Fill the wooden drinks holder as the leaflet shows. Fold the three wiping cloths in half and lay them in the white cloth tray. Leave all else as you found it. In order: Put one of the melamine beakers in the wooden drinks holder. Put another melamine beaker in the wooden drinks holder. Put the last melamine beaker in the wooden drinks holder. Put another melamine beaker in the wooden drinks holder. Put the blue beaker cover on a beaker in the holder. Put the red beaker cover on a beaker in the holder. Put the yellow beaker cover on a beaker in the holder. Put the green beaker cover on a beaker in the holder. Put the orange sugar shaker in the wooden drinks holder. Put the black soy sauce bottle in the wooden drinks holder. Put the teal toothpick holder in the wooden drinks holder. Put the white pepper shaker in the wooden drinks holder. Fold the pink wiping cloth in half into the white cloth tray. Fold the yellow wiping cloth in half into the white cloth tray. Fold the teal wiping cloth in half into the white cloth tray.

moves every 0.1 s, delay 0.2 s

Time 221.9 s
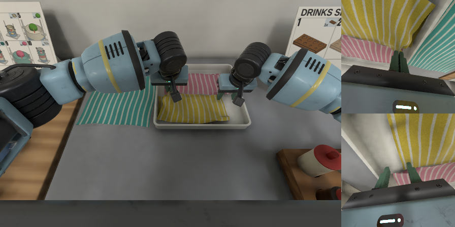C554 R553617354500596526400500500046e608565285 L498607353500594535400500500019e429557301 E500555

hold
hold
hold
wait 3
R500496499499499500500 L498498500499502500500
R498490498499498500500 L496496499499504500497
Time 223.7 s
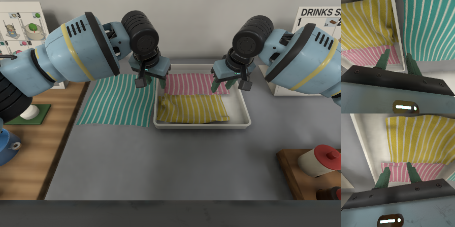C554 R541602352493598518406500467046e601558291 L484601353510597521410500544043e414553299 E500555

R479499502498484499500e483494510 L482500503497516502500
R479499502498484499500 L482500502497517502500
R479499502498484498500 L482500502498517503500
R479498502498484498500 L482500503498516503500
R479499501498485498500 L482501502498516503500
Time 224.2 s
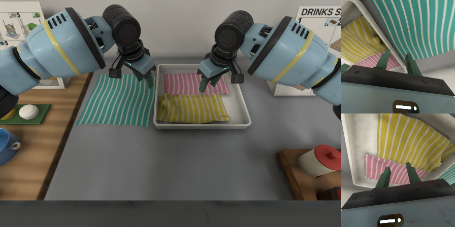C554 R530601353491599512420500440043e591556296 L474601354512598512428500570043e409551298 E500555

R480500501498485499497 L482500503498517503497
R480499502498484498497 L482500503498517503500
R480499502498484498500 L482500503498516503500
R479499502499484498500 L481500503499516503500
R479500502499484498500 L481500503499516504500e496493499
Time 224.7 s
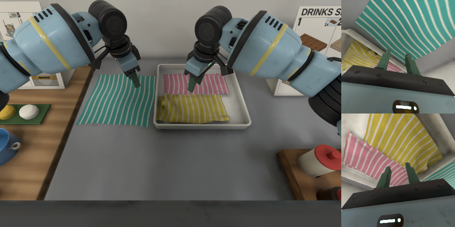C554 R517601354492600504445499417040e579554300 L463601356510599504457500590040e406550297 E500555

R479499502499484497500 L481500503499516504500
R480499502499485497500 L482499503499517503500
R480499502499485498500 L482501502499517503500
R481499502499485498500 L482500503500516504497
R482499502500486498500 L483500503500514504500
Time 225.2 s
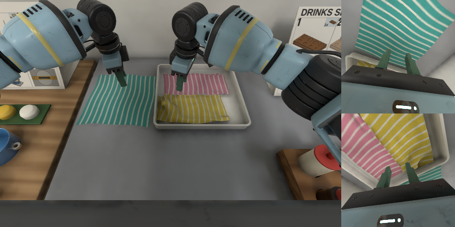C554 R506601355496600500472499404040e564552302 L453601358505600500487500599040e404548297 E500555

R485499502500488498500 L486500503500512503500
R489499502500491498500 L490500502500509502500
R493500501500495499500 L494499502500506501500
R497500500501498500500 L497499501
hold
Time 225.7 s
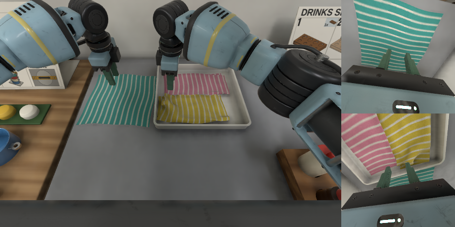C554 R499600356500600499491499400040e554550302 L447601359500600500507500600037e403547296 E500555

R501500500500500500500
hold
hold
B500505502
B500513504
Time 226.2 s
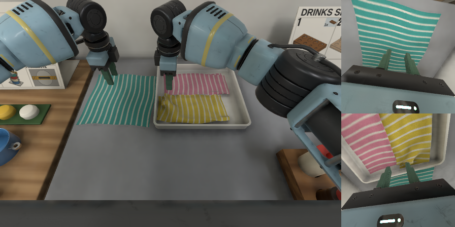C554 R498600356500600500492500400040e554550302 L446601359500600500508500600037e402547296 E500555

B499521506
B499526508
B499527509
B499525508
B500520506
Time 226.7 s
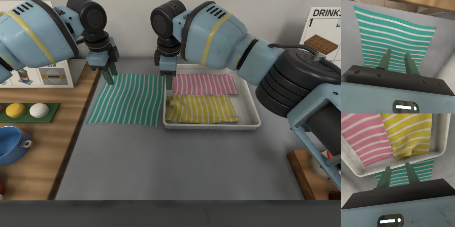C554 R498600356500600500492500400040e554550302 L446601359500600500508500600037e403547296 E500555

B500512504
hold
hold
hold
hold
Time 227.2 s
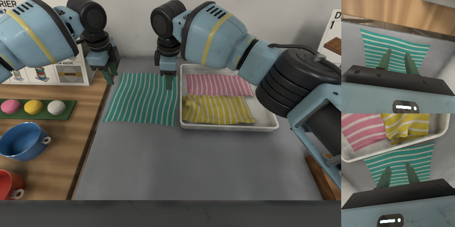C554 R498600356500600500492500400040e554550302 L446601359500600500508500600037e402547296 E500555

hold
hold
hold
R500503500 L500503500
R500508500 L500508500
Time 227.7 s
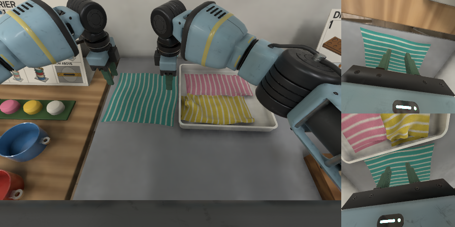C554 R498600356500600500492500400040e554550302 L446601359500600500508500600037e402547296 E500555

R500515501 L500515499
R500520502500499500500 L500520499500499500500
R500523501 L500523499
R500523501 L500523499500499500500
R500521501501499500500 L500522498
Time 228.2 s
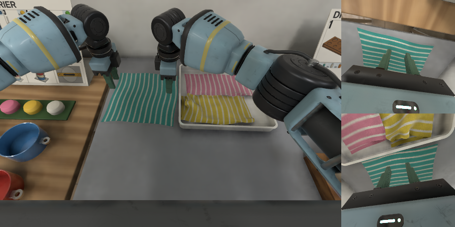C554 R498607356500600499493499400040e553554302 L446608359500600500507500600037e403552296 E500555

R500518500 L500518499
R500513500 L500514500
R499510500 L500509500
R499507500 L500507500
R500504500 L500504500
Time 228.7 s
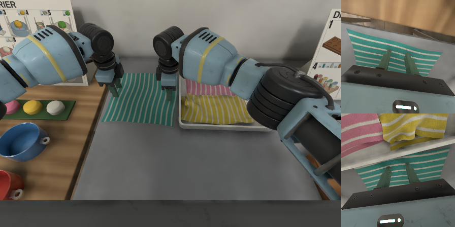C554 R498618356500600500494500400040e551558301 L446618358500600500507500600037e403556295 E500555

L500502500
hold
hold
hold
R500501500 L500500500
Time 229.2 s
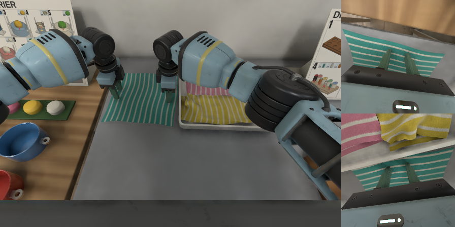C554 R498619357500600500494500400040e551559300 L446620358500600500507500600037e404557295 E500555

R500502500 L500502500
R500503500 L500503500
R500504500500500500497 L500503500
R500504500 L500503500
R500504500499500500496 L500504500
L500504501
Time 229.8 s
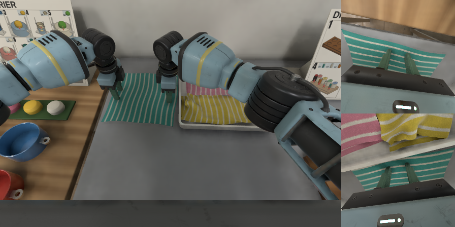C554 R498619357500600501493501400037e551559300 L446621358500600500507500600037e404558295 E500555

R500504499500500500503 L500504501
hold
R500504500
hold
hold
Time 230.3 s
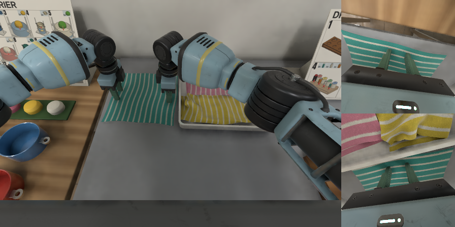C554 R498619357500600501493501400038e551559301 L446621358500600500507500600037e404558295 E500555

hold
hold
hold
L500504501500500500500
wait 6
R500504500499500500493 L500504501500500500494
hold
R500504500500500500494 L500504501500500500493
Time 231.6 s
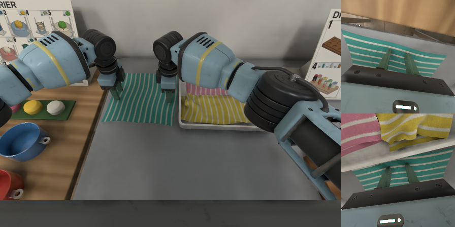C554 R498619357500600500493500400032e551559301 L446621358500600499507501600037e405558296 E500555

L500503500500500500495
hold
L500504500
R500504500499500500495 L500504500500500500495
hold
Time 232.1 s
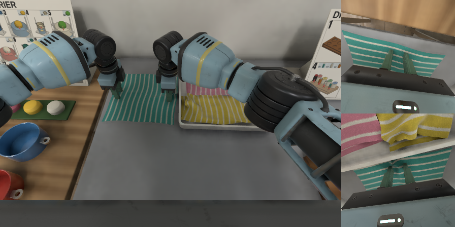C554 R498619357500600501493501400027e551559301 L446621358500600499506501600027e405558295 E500555

hold
hold
R500504500500500500495 L500504501500500500494
hold
hold
hold
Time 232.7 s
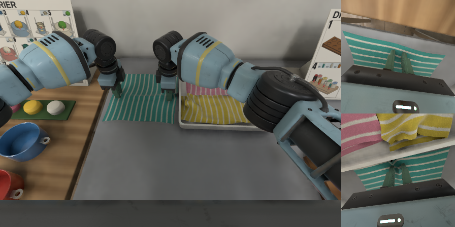C554 R498619357500600501494501400018e551559301 L446621358500600499506501600018e405558296 E500555

R500504500499500500495 L500504500500500500495
hold
hold
hold
R501504500500500500495 L500504500500500500496
hold
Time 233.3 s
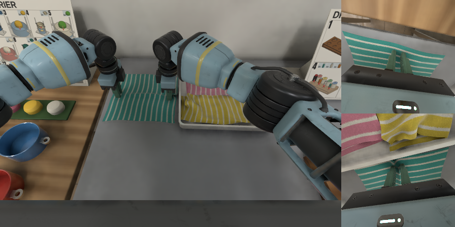C554 R498619357500600500494500400013e550559301 L446621358500600499506501600013e405558296 E500555

hold
R501505500
R501505500499500500497 L500504501500500500497
R501504500
R501504500500500500505 L500504501499500500505
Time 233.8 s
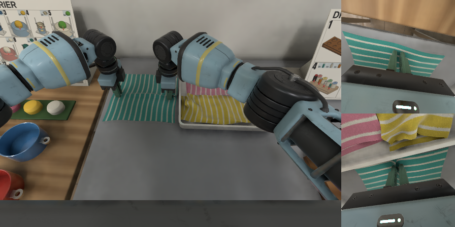C554 R498619357500600500494500400002e551559301 L446621358500600499506501600002e405558296 E500555

hold
R501505500499500500497 L500504500500500500497
hold
R501504500
hold
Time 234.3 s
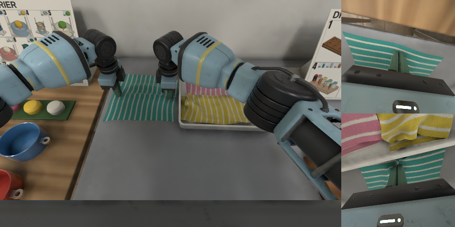C554 R498619357500600500494500400002e551559301 L446621358500600499506501600000e405558296 E500555

R501504500500501500500
R501504500500501500504
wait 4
L500499500
L500496499500500500529
L501494499
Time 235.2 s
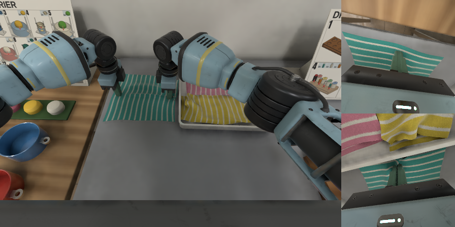C554 R498619357500600500494500400002e551559300 L446621358500600499506501600000e405558295 E500555

L501494500500500500540
R501505500 L501498500500500500533
L500503500
hold
L500502501
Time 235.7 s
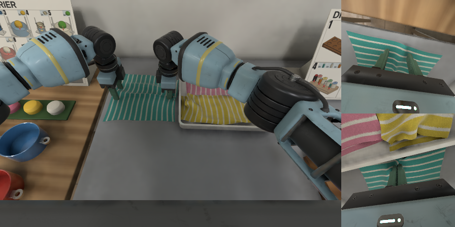C554 R498619357500600500494500400002e551559300 L447620358500600499506501600052e404557295 E500555

hold
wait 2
L500502500
L500503500
L500504501
L500504501
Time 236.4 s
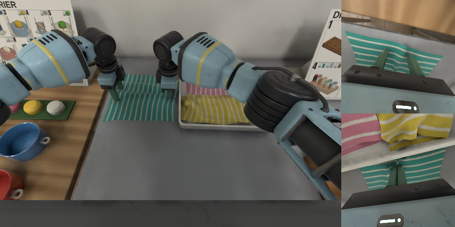C554 R498619357500600500494500400002e551559300 L447620358500600499506501600052e404558295 E500555

L500505500
L500505500
L500505500
hold
hold
hold
